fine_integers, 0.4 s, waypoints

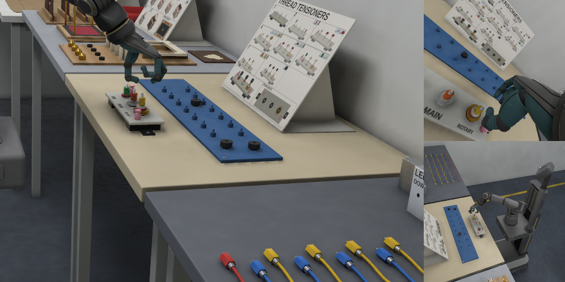R 431 -71 96, 3 2 -100, 98 -20 3, 14, tips 14 21 91, 14 58 92, 5 36 62. Base. Camera 35 -1536 470, 34 89 -31, 94 -33 8
43056,-7125,9588,24258,19866,630,1374,1396,2101,9057,1427,5820,9187,548,3648,6212,0,0,0

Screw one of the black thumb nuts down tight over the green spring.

43056,-7119,9575,24258,19867,635,7295,1519,-719,10483,1692,8846,10474,445,8023,10563,1,-11,-1
